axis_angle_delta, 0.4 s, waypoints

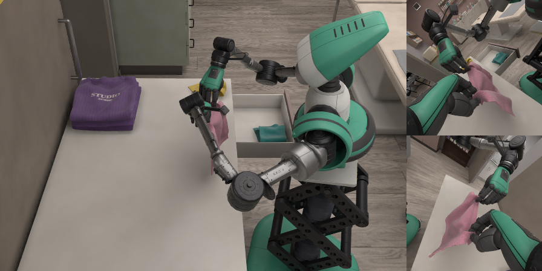R 439 -37 1069, 1 3 -100, 17 99 3, 0, tips 15 47 121, 23 58 126, 4 56 125, -13 49 122, -28 52 110. L 440 115 1074, 1 -4 -100, -2 100 -5, 0, tips 20 -46 122, 22 -61 126, 4 -51 123, -12 -50 122, -28 -52 109. Base. Camera 134 1310 2139, 19 -72 -67, -97 -26 1

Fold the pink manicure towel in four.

right position: -0.5 0.9 0.0; rotation: 0.41 0.06 -0.91 1.0; thumb: 0.5 2.9 -1.8; index: -0.4 -2.4 -1.2; middle: 0.1 -1.2 -0.6; ring: 0.0 0.0 0.0; little: 0.0 0.0 0.0
left position: -0.4 1.0 0.1; rotation: 0.25 0.87 -0.43 0.5; thumb: 0.1 -3.1 -1.9; index: -0.2 2.7 -1.2; middle: 0.1 0.6 -0.3; ring: 0.0 0.0 0.0; little: 0.0 0.0 0.0
base: 0.0 0.0 0.0
